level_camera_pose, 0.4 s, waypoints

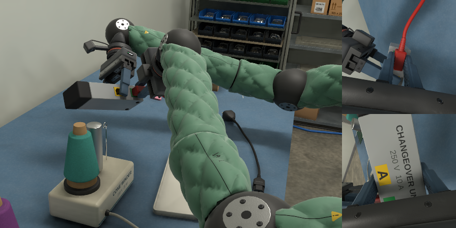R -124 386 964, 1 60 -80, -61 64 47, 71. L -56 361 965, -42 68 60, 28 73 -63, 18. Camera 529, 2 40 91, 100 -5 0
R469597491501560420439564547071 L486590491458568560528573437018

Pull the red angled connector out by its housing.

R469596491501560420439564547061 L488588490461569561528572437000
